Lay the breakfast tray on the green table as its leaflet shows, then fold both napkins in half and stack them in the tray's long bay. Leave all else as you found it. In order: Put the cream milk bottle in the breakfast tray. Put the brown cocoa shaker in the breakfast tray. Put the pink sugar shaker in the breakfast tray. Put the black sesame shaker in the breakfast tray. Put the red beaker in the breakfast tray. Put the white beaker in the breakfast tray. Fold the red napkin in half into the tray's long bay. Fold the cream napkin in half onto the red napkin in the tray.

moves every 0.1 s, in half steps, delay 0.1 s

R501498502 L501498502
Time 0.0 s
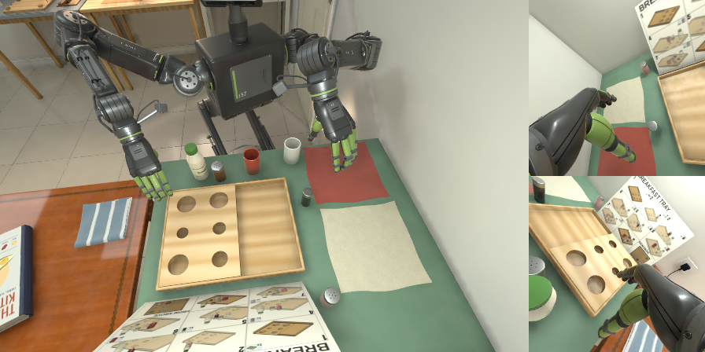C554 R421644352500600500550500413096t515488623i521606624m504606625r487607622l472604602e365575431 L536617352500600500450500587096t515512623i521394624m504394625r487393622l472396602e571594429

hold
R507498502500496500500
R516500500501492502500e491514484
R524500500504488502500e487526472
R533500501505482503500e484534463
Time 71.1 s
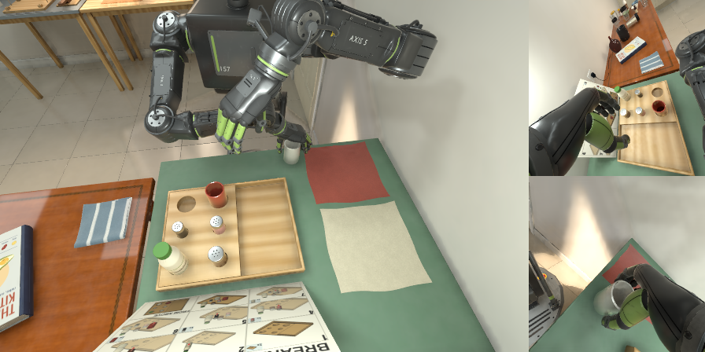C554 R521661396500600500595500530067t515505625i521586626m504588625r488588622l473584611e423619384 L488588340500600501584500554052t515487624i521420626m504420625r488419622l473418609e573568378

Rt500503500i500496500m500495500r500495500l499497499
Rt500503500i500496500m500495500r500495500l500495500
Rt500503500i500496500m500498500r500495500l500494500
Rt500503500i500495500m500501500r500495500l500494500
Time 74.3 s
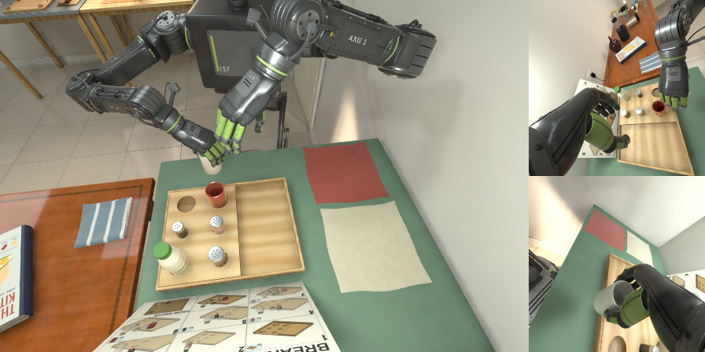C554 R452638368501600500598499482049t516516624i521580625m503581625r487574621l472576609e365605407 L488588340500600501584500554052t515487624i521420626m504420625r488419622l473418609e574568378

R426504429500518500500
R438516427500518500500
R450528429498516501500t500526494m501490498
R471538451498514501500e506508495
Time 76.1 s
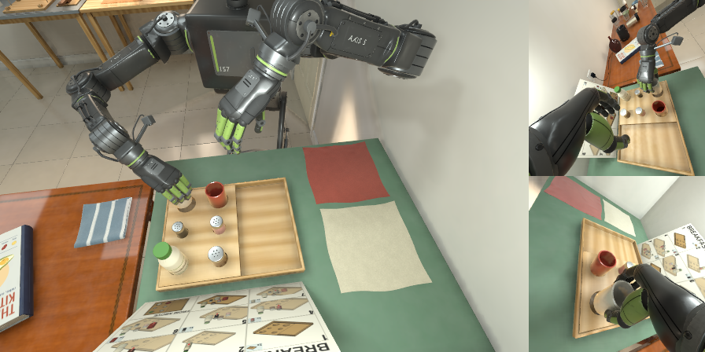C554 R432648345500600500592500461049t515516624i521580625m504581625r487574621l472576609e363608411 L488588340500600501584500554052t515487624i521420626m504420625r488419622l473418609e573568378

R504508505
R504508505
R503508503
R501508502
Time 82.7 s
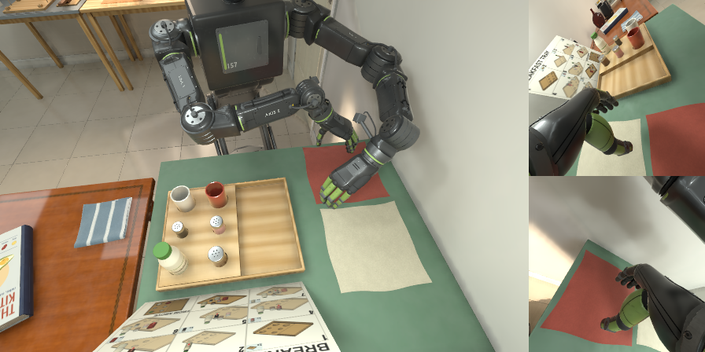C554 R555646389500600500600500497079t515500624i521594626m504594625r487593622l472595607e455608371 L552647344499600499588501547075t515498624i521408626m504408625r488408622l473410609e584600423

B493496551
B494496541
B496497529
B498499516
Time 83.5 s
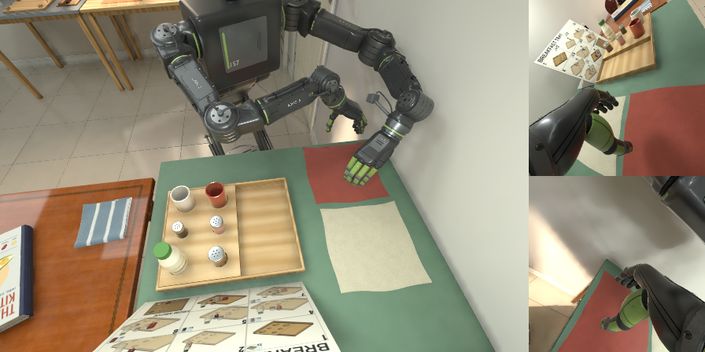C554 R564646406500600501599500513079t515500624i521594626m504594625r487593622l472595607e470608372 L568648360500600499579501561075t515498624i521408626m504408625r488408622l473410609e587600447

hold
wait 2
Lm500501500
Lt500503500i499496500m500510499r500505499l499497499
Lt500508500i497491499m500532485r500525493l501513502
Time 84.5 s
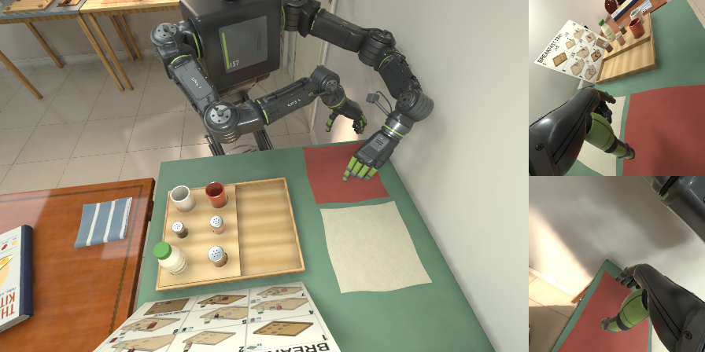C554 R564646406500600501599500513079t515500624i521594626m504594625r487593622l472595607e470608372 L568647360500600499579501561070t515510624i516396624m505453591r489454595l478451602e587600447

Lm500501494r501500488l499497483
Ll501499496
Rm500499500 Lm500500497l501500498
Rt499498500i498503500m500489499r500495500l500499501 Lr500500499l501500498
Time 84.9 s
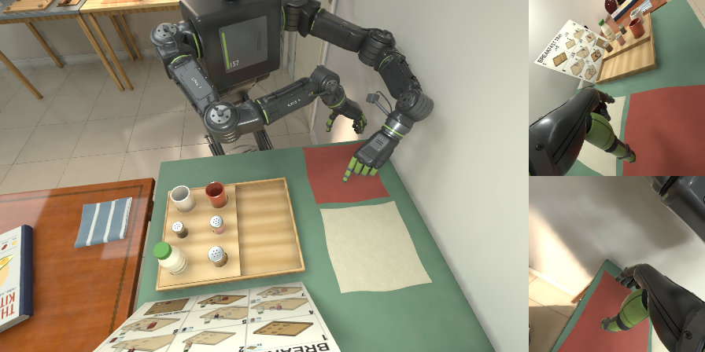C554 R564646406500600501599500513079t515500624i521594626m504594625r487593622l472595607e470608372 L568647360500600499579501561071t515512623i515395624m506456575r490460567l478461563e587600447

Rt500493500i496508500m501464484r501472493l502483504 Lr500500499l500500498
Rt500490499i495510498m502456465r502451471l505457495
Rt501490499i496508498m502464453r503454455l507445469 Ll500500499
Rt500494499r502475457l504462451
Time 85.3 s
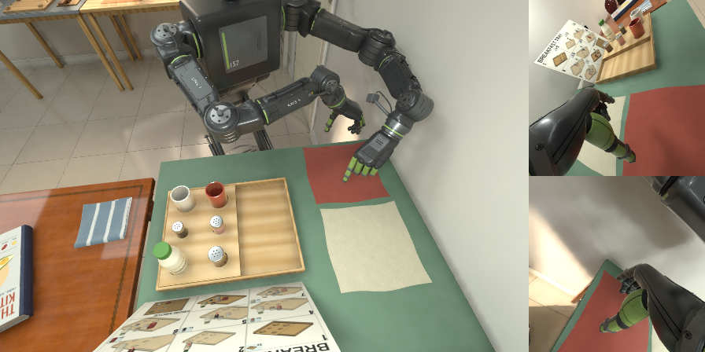C554 R564646406500600501599500513072t515493624i518602625m504560610r488564613l474576611e470608372 L568647360500600499579501561072t515512623i515395624m506456574r490460566l479461560e587600447

Rr501494472l501487462
Rm500499495l500501481
Rl501501496
R497510500t500510501i500490501r500500498l501501496 L497508500500502500500t500490501i500510501
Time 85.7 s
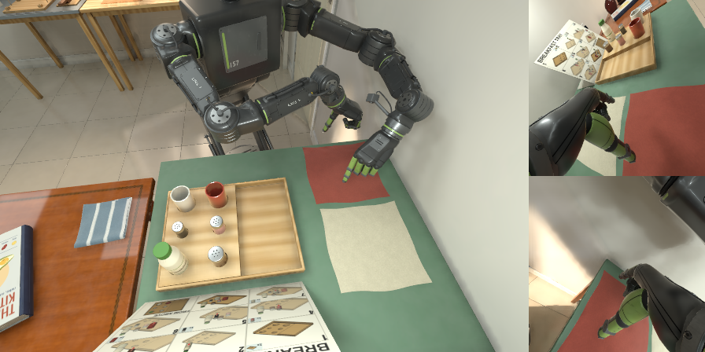C554 R564646406500600501599500513072t515488623i516605624m506544576r490540568l478538563e470608372 L568647360500600499579501561072t515512623i515395624m506456574r490460566l479461560e587600447

R496536501i499489502 L496532498502504499500t500488501i500512501
R494560500 L495554497502508499500t500492501i500507501
R496576498498500501500t500506500i500495500 L493568495500510497500t500495500i500504500
R497576500t500506501i500494501m500500499r500500499 L495568497500510497500t500494501i500506501
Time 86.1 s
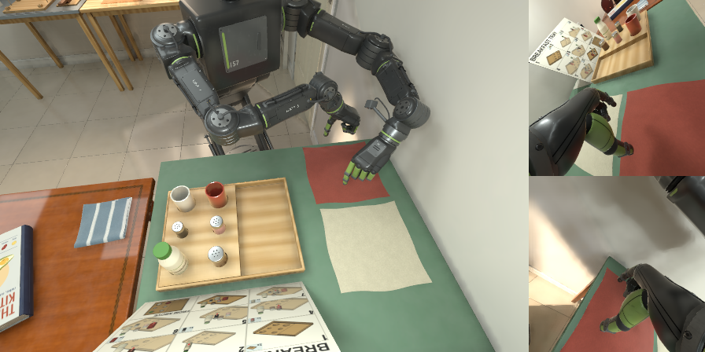C554 R563653406500600501599500513057t515497624i515595626m506544575r490540566l479539560e469612373 L568654360500600500581500558056t515502624i515406625m506456574r490460566l479461560e585603445

R497562503t500503500i500498499 L496556498502508499500t500497500i500503500
R496540501t500509501i500494501 L497534500t500491501i500508501m500500499r500500499l500500499
R497516500t499500500i500501500 L497514503t500501500i500498500m500501500r500499500
Rt500499500 Lm500501500r500499500
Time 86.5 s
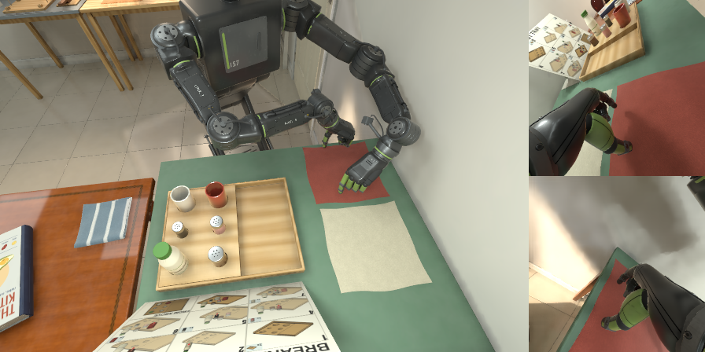C554 R563667406499600500599501513049t515503625i515590626m506544574r490540566l479539559e468619376 L568667359501600501584499554049t515497625i515410626m506456574r490460566l479461560e581609442

R498496501i500503499 Li500496499m500500501r500500501
hold
Lm500499500
L497496500l500500501
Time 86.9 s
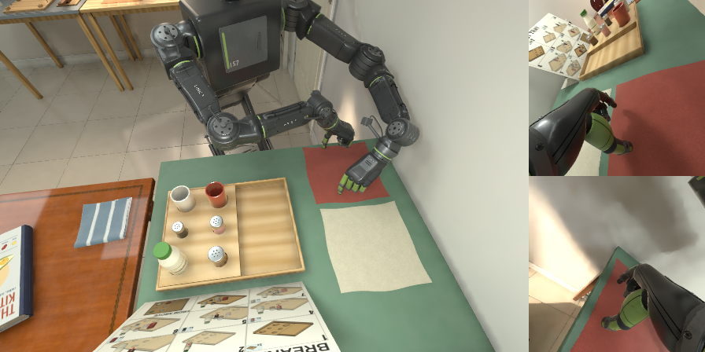C554 R563668406499600500599501513050t515502625i515592625m506544574r490540566l479539559e468620376 L568667359501600501584499554051t515498625i515409625m506457575r490460566l479461559e581609442

R497496500 L496496498
R496496498
hold
hold
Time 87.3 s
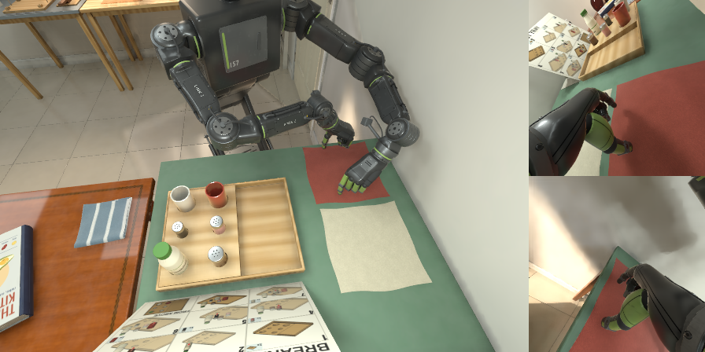C554 R563668405499600500599501513050t515502625i515592625m506544574r490540566l479539559e468620376 L568667359501600501584499554051t515498625i515409625m506456574r490460567l478461560e581609442

R497498503
R497500503
R498512501 L502508499499502498500
R500522500498502501500 L505520496
R500520500 L503520497
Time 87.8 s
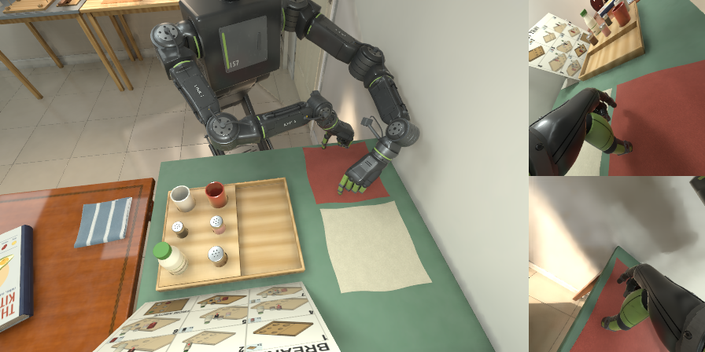C554 R563669406499600500599501513050t515502625i515592625m506544574r490540566l479539559e468620376 L568668359501600501585499553051t515498625i515409625m506456574r490460567l478461560e581610442

R497510500500500500500 L500510500
R496506501 L498504501
R497504500 L496502501
R497506500 L496504501
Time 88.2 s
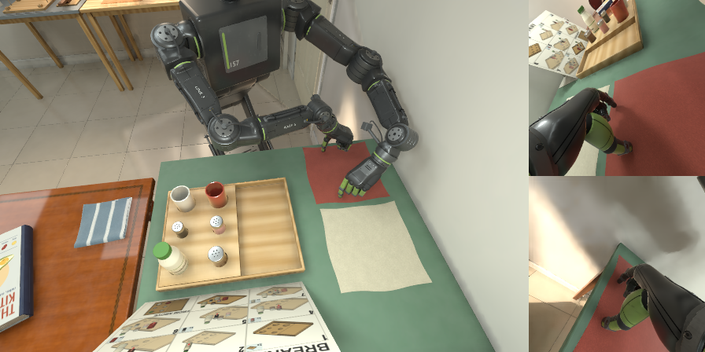C554 R563672405499600500599501512050t515502625i515592625m506544574r490540566l479539559e468622377 L569671358501600501585499553051t515498625i515409625m506456574r490460567l478461560e579611441

L498504501
L500506500
L498506501
L498506501500500500500
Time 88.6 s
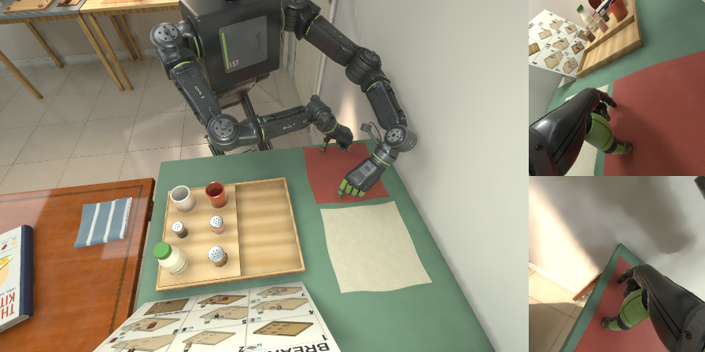C554 R564672405500600500599500512050t515502625i515591625m506544574r490540566l479539559e468622377 L569672358501600500585499553051t515498625i515409625m506456574r490460567l478461560e578612440

hold
L500506503
R497506500500500500500i501501501 L500506503500500500500t500499499i499499500
hold
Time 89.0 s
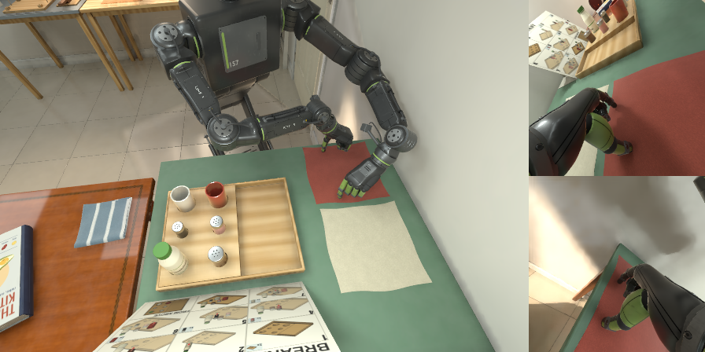C554 R564672405500600500599500512050t515502625i515591625m506544574r490540566l479539559e468622377 L568672358501600500585499553051t515499625i515409625m506456574r490460567l478461560e578612440

Li499498500
R496506501
Rt500505500i501497500
Rt500511500i501490500m500500497r500501498l500500498 L498506504
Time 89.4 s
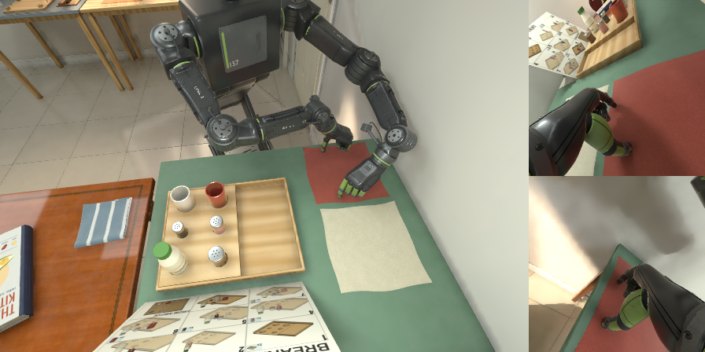C554 R564672405501600500599499512050t515502625i515591626m506544574r490540566l479539559e467622377 L569672358500600499585500553051t515499624i515409625m506456574r490460567l478461560e578612440

R497504500t500518500i501484500r500500497 Lt500499501
R497504500500500503500t501514500i501486500m500500497r500500497l501500497
Rt500509500i500491500m501500497r500500497 L498506501t501499501i500499500
R494506500t500504499i500494499m501500497r500500497l501501498 L498506501502500499500
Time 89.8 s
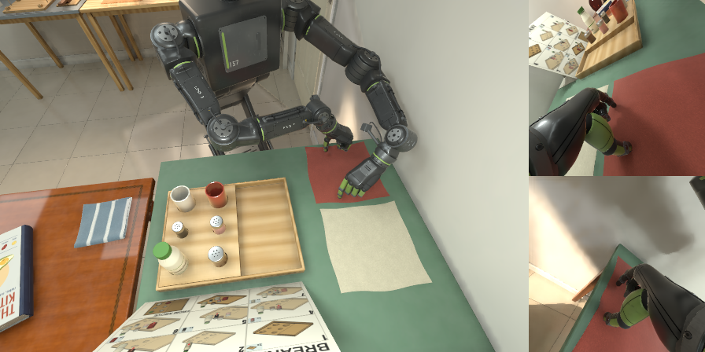C554 R564672406500600500599500512035t515513625i515584626m506544571r490540563l479539557e467622377 L569672359501600499585500553051t514498624i514408625m506456574r490460567l478461560e579612441

Rm500500497r500500497l500500498
Rt500501500i500496500m500500497r500501498l500500498 Li500499500
Rt501505500i501492500m500500499l500501499 Lt500496500i500504500
Rt501512499i501484499r500502499
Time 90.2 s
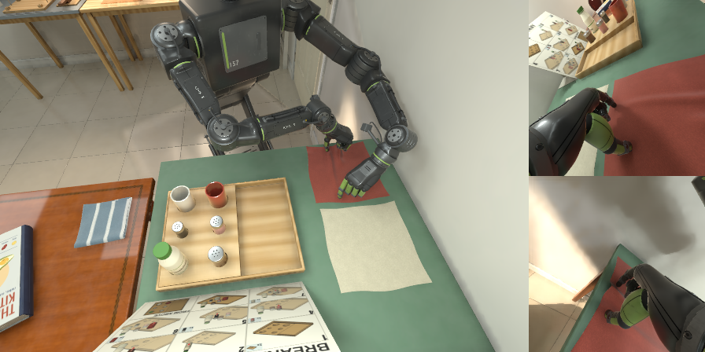C554 R564672406500600500599500512032t515516624i515582625m506544567r490540560l479540554e467622377 L569672359501600500585499552051t515498625i515408626m506456574r490460567l478461560e578612440

Rt502520496i503477496m500500499l500501499 Li500504500
Rt502520495i503476495m500501498r500501498l500501498 Li500505500
R496506498t501517496i502480495m500500497 L498504504t500495500i500506500
Rt500511498i501488497m500501497r499501498l500501498
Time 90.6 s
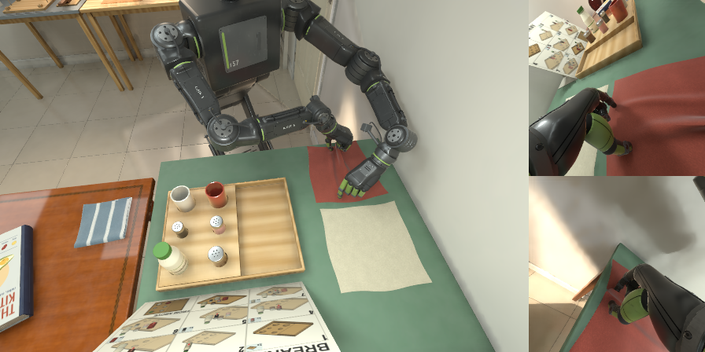C554 R563673405500600500599500512002t517535620i517561622m507544566r490542558l478541553e467622377 L568672358501600500585499552050t515498624i515409625m506456574r490460567l478461560e578612440

R497502503t500508499i501492498r499501498 Lt500495500i500506500
R497502503t500507499i501492499 L500506503t500495500i500507500
R498504501t500508498i501491498l500500499 Lt500495500
Rt500509497i501490497 Lt500494500i501507500
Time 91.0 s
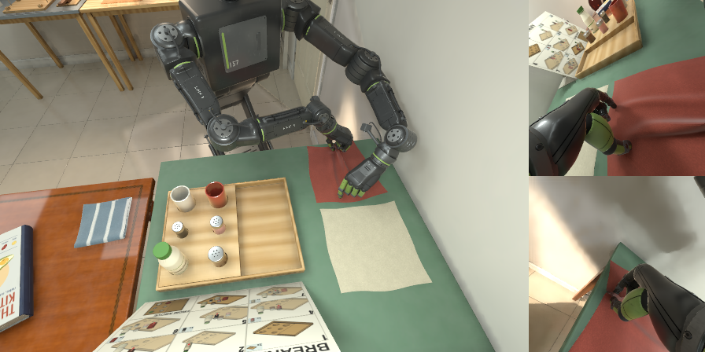C554 R564673405500600500599500512000t516541621i517555622m507545563r490543556l478542551e467622377 L568672358501600500585499552047t515496624i514411625m506456574r490460567l478461560e579612441

Rt501511496i502489496
hold
Ri502488496 Lt500498501i500504501
Lt500489500i501512500m500500498r500500498l501499498
Rt500512496 Lt501480499i502520499m500500497r500500497
R497506500i502487495 Lt501475498i502525498m500500497l501500497
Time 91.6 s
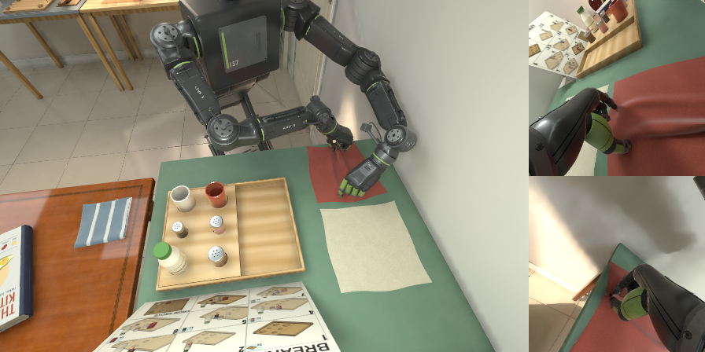C554 R564673405500600500599500512000t516540621i517554623m507545563r490543556l478542551e468622377 L568672358501600500585499553043t515494624i515415625m506456573r490460566l479461559e579612440

Rt501514495 Lt501477497i502522497m500500497r500500497l501500497
Lt500478496i501517496m500500497r500500497
Lt501478496i501512497m500500497r500500497l500500498
Lt501481496i501509498m500500497r500500497l500500498
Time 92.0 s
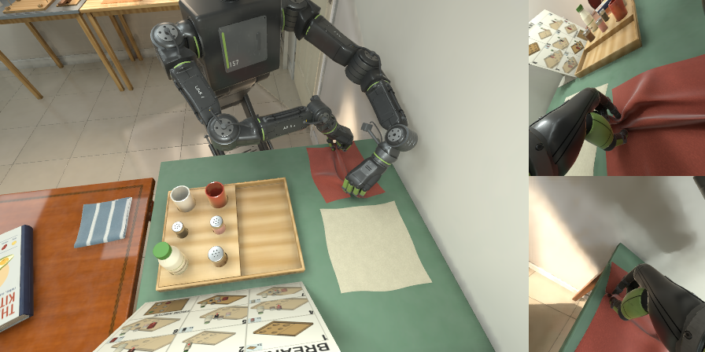C554 R564672405500600500599500512000t516540622i517554623m507545563r490543556l478542551e468622377 L569673359502600500585498553010t516474623i517442622m506456569r490460562l479461556e579612441

Lt501485497i501508499m500500497r500500497l500500498
L494504502t500488497i501507498m500500497l500499498
L497504503t500489497i501507498m500500497r500499497l500499498
L497504503t500488496i501508497m500500497l500499498
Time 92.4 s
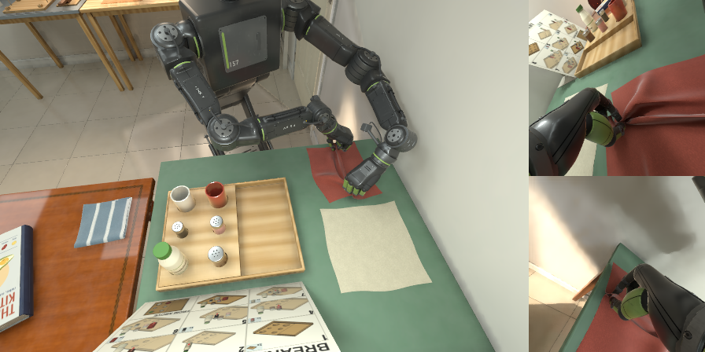C554 R564672405500600500599500512000t516540622i517554623m507545563r490543556l478542551e468622377 L569673359501600500585499553000t517464622i518448621m506456566r491460559l479460553e579612441

Lt500487496i501509497m500499498
Li501510497r499499499l500499499
L497506503t500486496i501511496m500499499
Lr499499499l500499499
L500506503t500484495i502512495r500498499
hold
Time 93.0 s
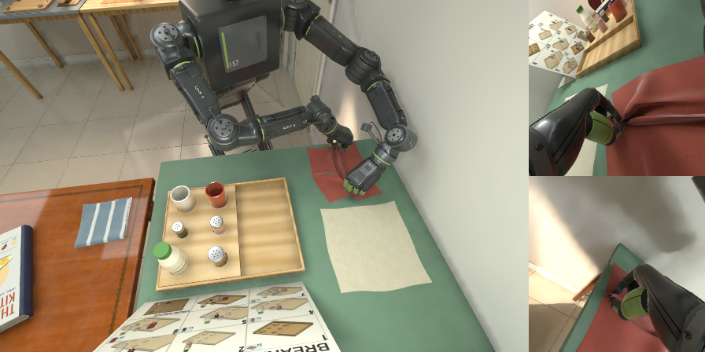C554 R564672405500600500599500512000t516540622i517554623m507545563r490543556l478542551e468622377 L569673359501600500585499553000t517463622i517448623m506455563r490458556l478458551e579612441

L498506501
Li503514494
L498506504t501484494
hold
L498506504i499514494
hold
